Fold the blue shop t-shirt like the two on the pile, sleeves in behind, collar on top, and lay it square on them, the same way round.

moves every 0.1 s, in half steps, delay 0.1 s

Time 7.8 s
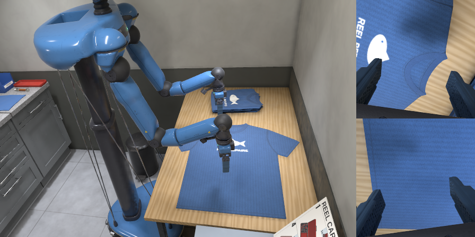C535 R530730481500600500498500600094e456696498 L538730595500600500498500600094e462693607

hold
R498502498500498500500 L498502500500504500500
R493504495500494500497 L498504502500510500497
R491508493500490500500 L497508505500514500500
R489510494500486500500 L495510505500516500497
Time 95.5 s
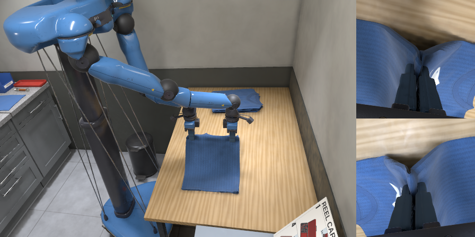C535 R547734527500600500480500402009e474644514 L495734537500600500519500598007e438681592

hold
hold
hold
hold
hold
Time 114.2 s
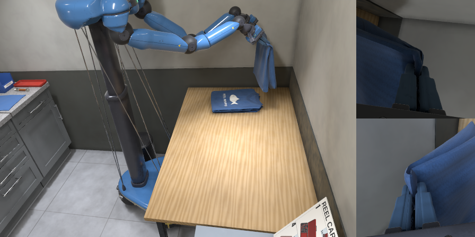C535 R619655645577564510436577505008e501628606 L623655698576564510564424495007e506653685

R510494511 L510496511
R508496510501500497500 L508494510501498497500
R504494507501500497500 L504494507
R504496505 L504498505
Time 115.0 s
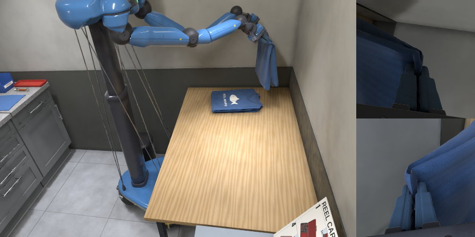C535 R622654648578562511438578505008e504620608 L626654702578561511562422496007e508651687

hold
hold
R497496499 L497498499
hold
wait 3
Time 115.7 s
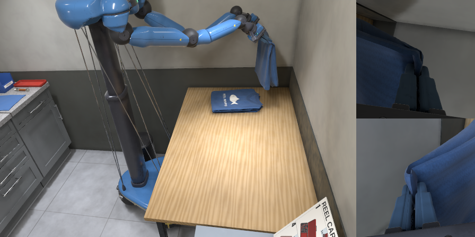C535 R622654648578561511438578505008e503621608 L626654702578561511562422496007e508651687

R500500500
R500508500e500512500 L498506501e500510500
R497522499e499530498 L498522501e500524500
R497538499e499540498 L500538500e500536500
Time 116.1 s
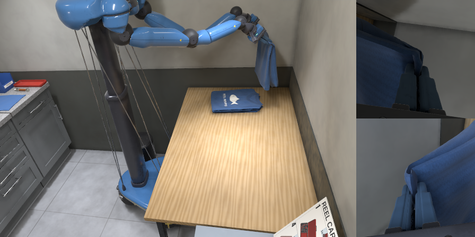C535 R622656648578561511438578505008e503621608 L626655702578561511562422496007e508652687

R500548500e500540500 L500548500e497542499
R500548500e500540500 L500548500e497544499
R500538500e500540500 L500538500e500540500
R500536500e500540500 L497536499e502540499
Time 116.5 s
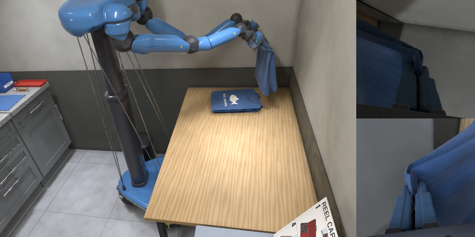C535 R622666648578562511438578505008e503630608 L626666702578561511562422496007e507661687

R498536501e500542500 L497536499e500540500
R497538499e499544498 L498538501e500540500
R498538501e499542498 L500536500e500538500
R500532500e500540500 L500532500e502536499
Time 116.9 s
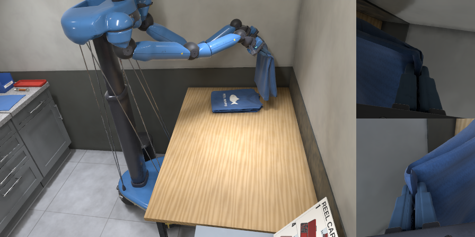C535 R622675648578561511438578505008e503639608 L626675702578561511562422496007e507670687

R500520500e500536500 L500520500e504532501
L498506501
hold
hold
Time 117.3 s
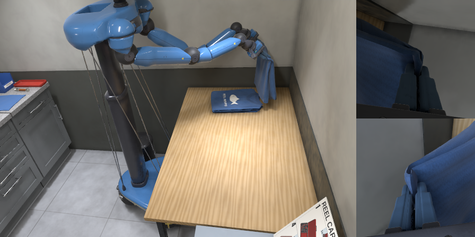C535 R622679648578562511438578505008e503646608 L626679702578561511562422496007e508676687

hold
hold
hold
hold
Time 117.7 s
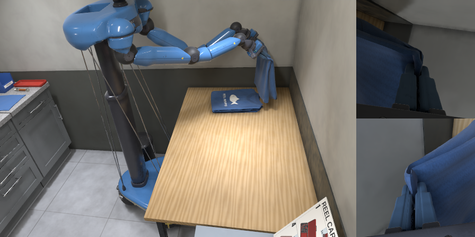C535 R622679648578561511438578505008e503645608 L626679702578561511562422496007e508676687

hold
hold
hold
hold
hold
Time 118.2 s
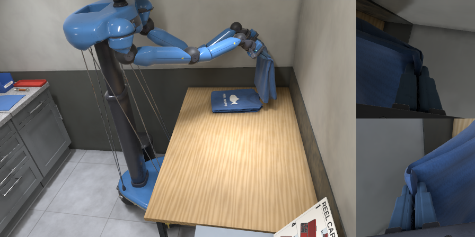C535 R622679648578562511438578505008e503645608 L626679702578561511562422496007e508676687

hold
R498504501 L498504501
R497510499 L497510499
R496514499 L496514499
R496514499 L496514499
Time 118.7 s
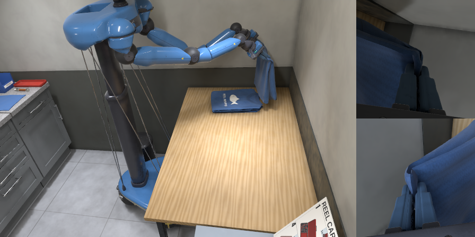C535 R622680648578562511438578505008e503646608 L626680702578561511562422496007e507676687

R496516501 L496516501
R496518501 L496518501
R494520500 L494520500
R492520501 L492520501
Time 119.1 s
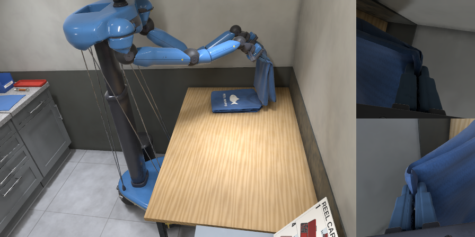C535 R621684648578562511438578505008e503648608 L625684702578561511562422496007e506678687

R490522501 L490522501
R487522500 L487522500
R485522501 L484524501
R482524502 L482524502
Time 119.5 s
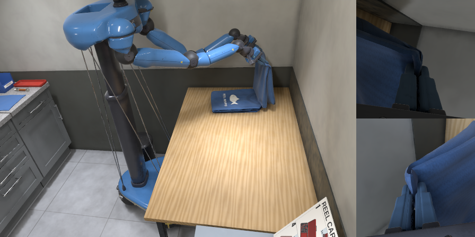C535 R619689648578561511438578505008e501653608 L623689702578561511562422496007e503681687

R479524501 L479524501500502500500
R477524499 L477522501
R473524501498502501500 L473524502
R469524502 L471524501498502501500
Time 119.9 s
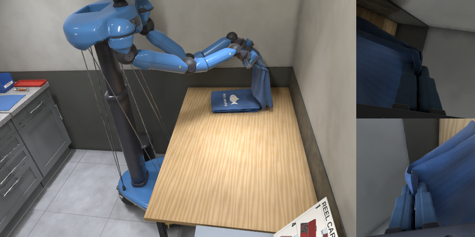C535 R615695649578562511438578505008e497661607 L619695703578562510562422495007e498686687

R467524502 L469524502
R467524502 L465524503499502503500
R465526503498502501500 L463524502
R463526502499502503500 L465526501498502501500
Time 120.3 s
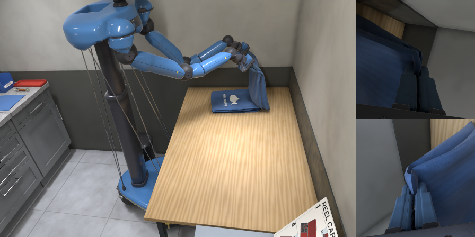C535 R608701649578562510437578505008e491670606 L612701703578563509563423495007e492691687

R463526502499502503500 L463528504
R463526504 L463528504499502503500
R463528504499502503500 L463528502
R465530501 L465528501499502503500
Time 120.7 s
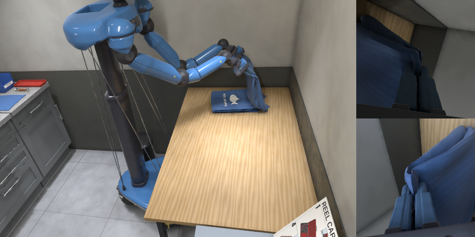C535 R600707650577563508436577505008e485677606 L604707704577564507564423495007e484696687

R465530501499502503500 L465530503499502503500
R465530503 L465530503499502503500
R465530503499500503500 L465532503499502503500
R465532501499502503500 L465532503499502503500
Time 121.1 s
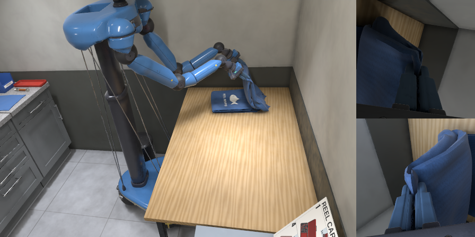C535 R592713650576565507435576505008e479683605 L596714704576565505565424495007e477700686

R467532502499502503500 L467532502499502503500
R467534502499502503500 L467530502499502503500
R467532502499502503500 L467530502499502503500
R467530502 L465532503499502503500
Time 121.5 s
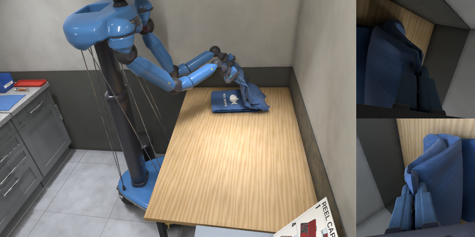C535 R584721651574567505433574505008e474688604 L588721705574567503567426495007e470703686

R465530503499502503500 L465532501499502503500
R465530503499502503500 L467530502499500503500
R466532500499502503500 L467530502499500503500
R469530502499502503500 L467530502499502503500
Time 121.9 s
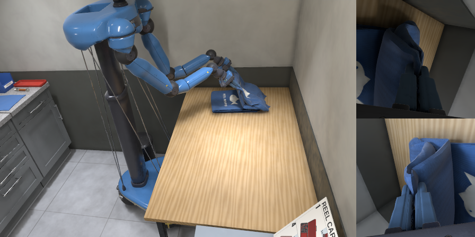C535 R577728651573568503432573505008e469691603 L581728705573568502568427495007e462706685

R467528502 L469528502499502503500
R467528502499500503500 L469528502499502503500
R469528502499502503500 L469528502499502503500
R469526502499502503500 L469528502
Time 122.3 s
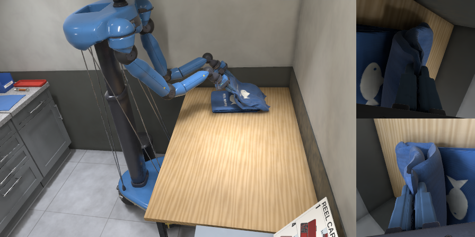C535 R570735652572569502430572505008e464695602 L574735706572570500570428495007e456707684

R469526502499502503500 L469526502499502503500
R473524501499502503500 L472524503
R473524502 L472524503499502503500
R473524502499502503500 L473522502
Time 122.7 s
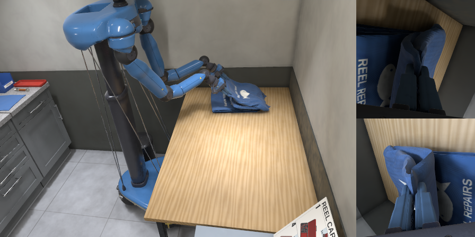C535 R563741652571571500429570505008e460697601 L567741706571571498571429495007e450708683

R473520502 L475520500499500503500
R475520502499500503500 L475520502499500503500
R477520501499500503500 L475520502499502503500
R477518501499502503500 L477518501
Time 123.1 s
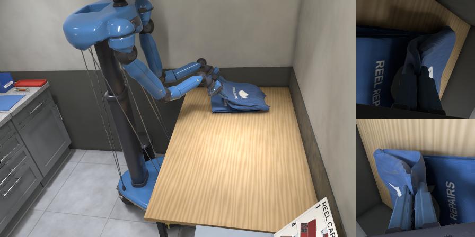C535 R557746653569572499428569505008e457698600 L561746707569572497572431495007e446709681

R479516501 L481516500499500503500
R481514500 L481516500
R482514502499500503500 L482514502
R482512502499502503500 L484512501498502501500
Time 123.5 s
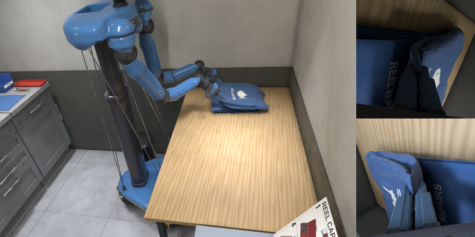C535 R553750653569573498427569506008e454700600 L557750707568573496573432495007e442709680

R485510501 L486510502
R487510500498500501500 L486510502501500502500
R488510502 L487510500501500502500
R490508501 L491506499
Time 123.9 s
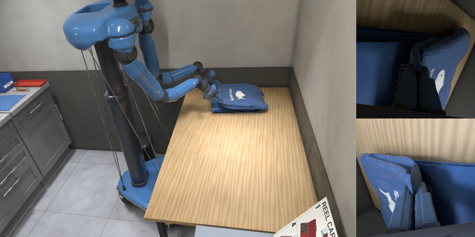C535 R550752653568573497427568505008e453700599 L553752707568574496573432495007e440709679

L494504500
hold
hold
L500498500
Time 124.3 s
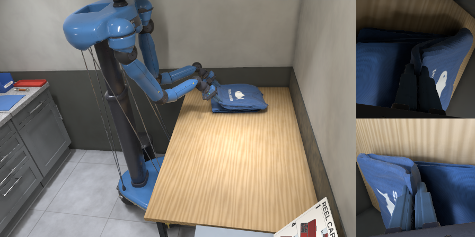C535 R548753653568574496427568505008e452700599 L552753707567574495574432495007e439709679

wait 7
R496502499 L498502501
R494504500501502502500 L496504501
R494506500 L492506501
R492506502 L490506501
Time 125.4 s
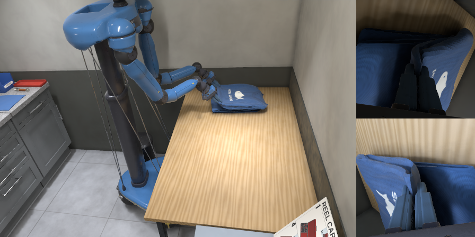C535 R548754653567574496426567506008e452701599 L552754707567574495574432495007e439709679

R490508501498500501500 L490508501
R488508502 L490508501501500502500
R487510500 L488510502
R487510500 L485510501
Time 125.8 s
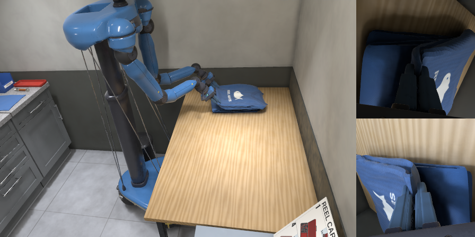C535 R545756654567574495426567506008e452701599 L549756708567574495574433495007e437709678

R485508501 L485508501
R484506503501500502500 L484508501
R484506503 L484508501499500503500
R484508501 L484506501
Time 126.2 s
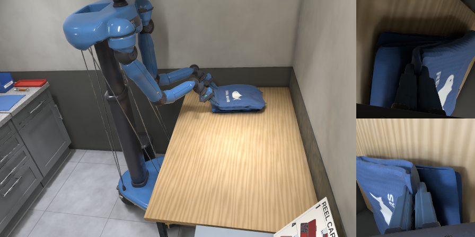C535 R542758654566575496425566506008e450701599 L546758708567575495574433495007e435709677

R485508501 L486504502
R485504501 L485504501
R487502500 L487504500
R487504500 L487504500
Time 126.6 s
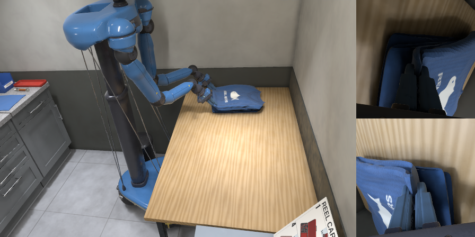C535 R539760654566575496425566506008e448702598 L543760708566575495575434495007e433709676

R490502501 L490502501
R494502500499500503500 L494502500
hold
R498500501 L498500501501500502500
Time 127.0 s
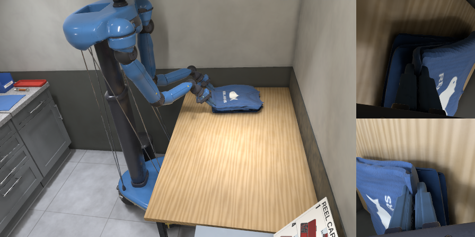C535 R537760654566575495425566505008e447703598 L541760708566575495575434495007e431709675

hold
hold
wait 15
R502498499500500500507 L502498499500500500508
R504496499500500500516 L504496499500500500517
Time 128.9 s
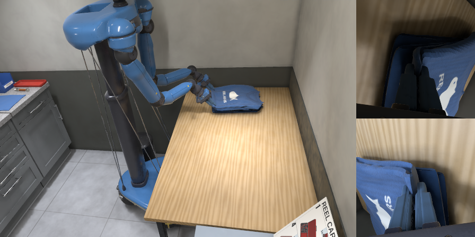C535 R537760654566575495425566505008e447703598 L541760708566575495575434495007e432709675

R504494499 L504494501
R504494501501500502524 L504494501501500502525
R506494500 L504494499
R504494499501500502500 L504494499501500502500
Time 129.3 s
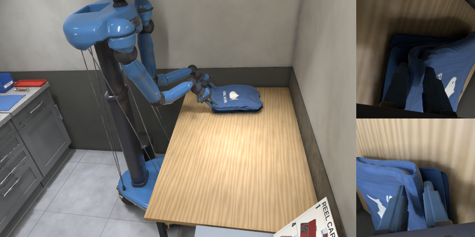C535 R538759654565576495424565505031e448702598 L542759708565576496576435495031e432709676

R498494501502500506500 L500494500500500506500
R494492500501500508500 L494494500501500508500
R490490501499500511500 L487490500501500510500
R486488502502500512500 L485486501500500513500
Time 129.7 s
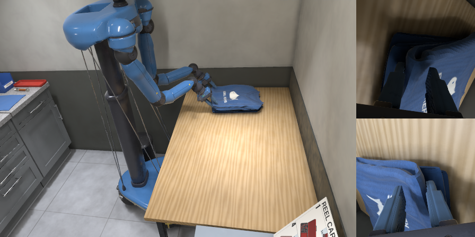C535 R538758654561579496421561506032e448702598 L542758708561579496579439494032e433709677

R484484501500500513500 L484484501500500513500
R483482499501500515500 L484482501501500515500
R484478501501500516500 L484480501501500516500
R485476501501500515500 L485476501501500515500
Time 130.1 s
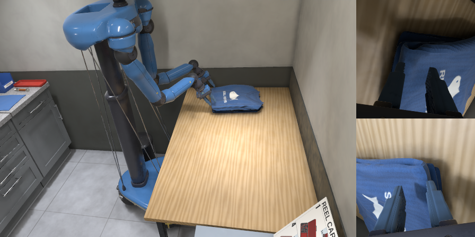C535 R534754655553585497415553506032e449702598 L538754708553585496585447494032e434709677

R489478499501500510500 L490476501501500510500
R493480498500500506503 L494480500500500506503
R496476499499500504500 L496476499499500504500
R496472499499500504505 L497472497502500506505
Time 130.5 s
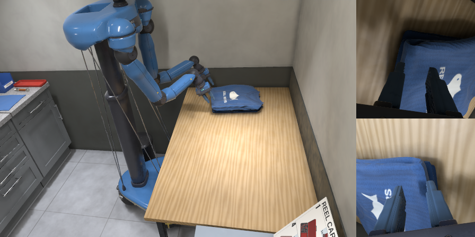C535 R532749655546589497412547506032e450702598 L536749709546589497588453494032e437709678

R497470497500502506500 L497468497502502506500
R499466498 L497466497499502504500
R499462498501500504500 L499464498499500504500
R501462496502500506505 L501464496500500506505
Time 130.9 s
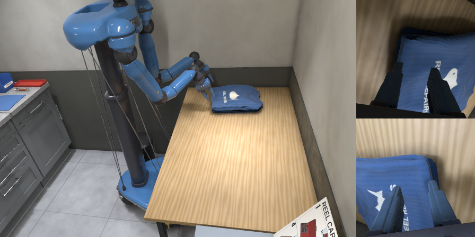C535 R532742654543590497410543507037e451701599 L535742708543590497590457493037e439709679

R504462492499500504500 L504462492
R506464492499500503500 L506462492501500502500
R506464492501500502500 L506464492501500502500
R506466492501500502505 L506466494501500502505
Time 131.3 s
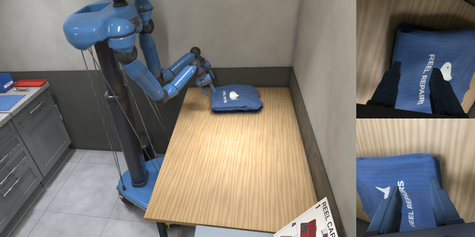C535 R532734653541591497409541507042e453700600 L536734707541591497591459493042e443709681

R506468494499500503500 L506470494499500503500
R506472494499500503500 L506472494499500503500
R506476494 L506476494
R504480494 L504480494
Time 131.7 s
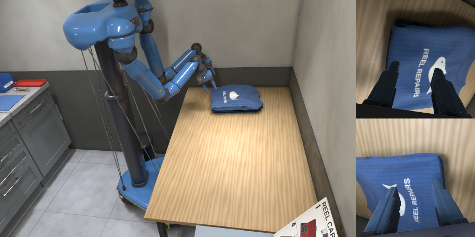C535 R534727651539592497408539507047e456699601 L538727705539592497592461493047e447709682

R503488497 L503488497
R500496500500500500503 L499496498500500500503
hold
hold
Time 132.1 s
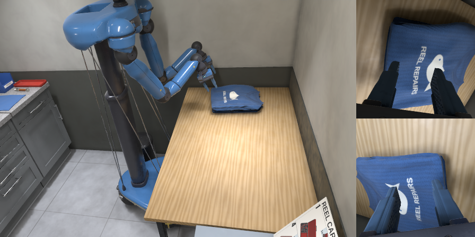C535 R534725651539592497408539507048e456698601 L538725704539592497592461493047e449709683

L500500500
hold
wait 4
L501500502
hold
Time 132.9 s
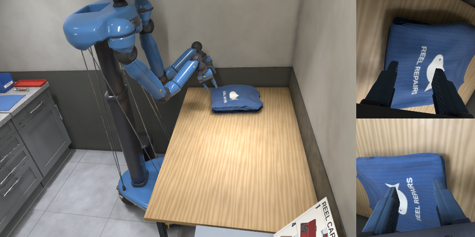C535 R534725651539592497408539507050e456698601 L538725704539592497592461493050e449709683

hold
hold
R503500495
R506502492503500501500
R511504488503500503500
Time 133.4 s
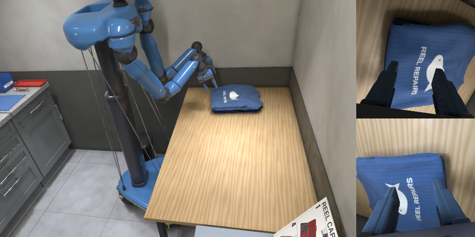C535 R534725650539592497408539507050e456698601 L538725705539592497592461493050e449709683

R514506485503500503500
R518506484505500503500
R520508479506498504500
R525510473508498504500
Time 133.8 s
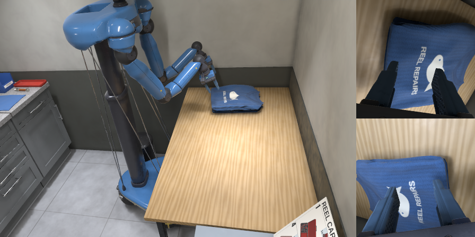C535 R537726647537593500407537508050e458698599 L538725705539592497592461493050e449709683

R528512470508500504503
R529514467508500506500
R533512466509498508500
R535514465509498508500
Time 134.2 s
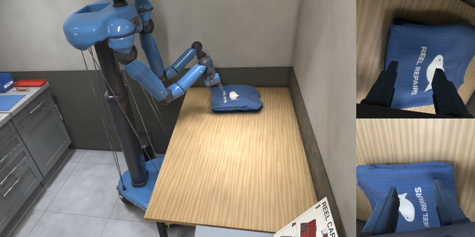C535 R544729641533594506406533509050e461698595 L538725705539592497592461493050e449709683

R536516463508498506505
R536516461510498505500
R537514458511500507500
R539514458511500507500
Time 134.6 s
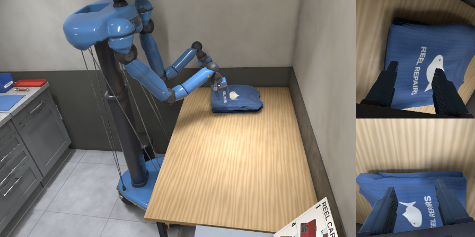C535 R552733633528595513404527510055e466697591 L538725705539592497592461493050e449709683

R537514460509498508500
R537516460509498508500
R538514462511498507503
R534514463510500505500
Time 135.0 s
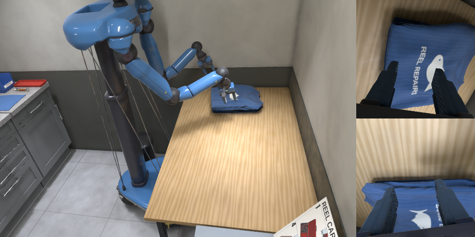C535 R560736623522595520403520510055e473694587 L538725705539592497592461493050e449709683

R532512464508500506504
R529510467508498506500
R528510470508498504500
R525510473506500504500
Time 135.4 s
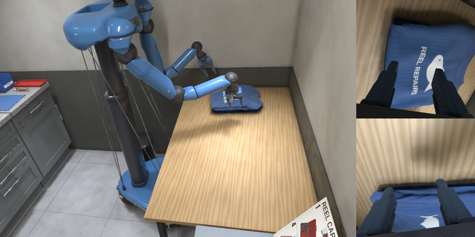C535 R568739616517595528402514511059e480690583 L538725705539592497592461493050e449709683

R522508476506500504500
R518506479505500503500
R514504485503500503500
R509504489
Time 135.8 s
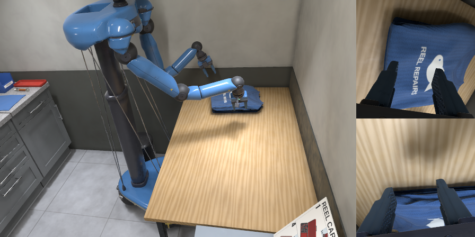C535 R573741610514594532401511511059e485685580 L538725705539592497592461493050e449709683

R506502494503500501500
R503500497
hold
hold
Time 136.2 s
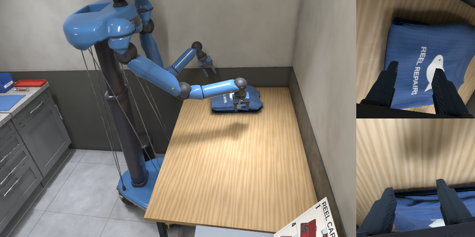C535 R575742608512593534401509511059e488683579 L538725705539592497592461493050e449709683

R497498497497500499503 L499498498
R492496494497500499504 L499496496500500500503
R486494490496500499500 L497492497
R482492485494500500507 L494490496499500498507
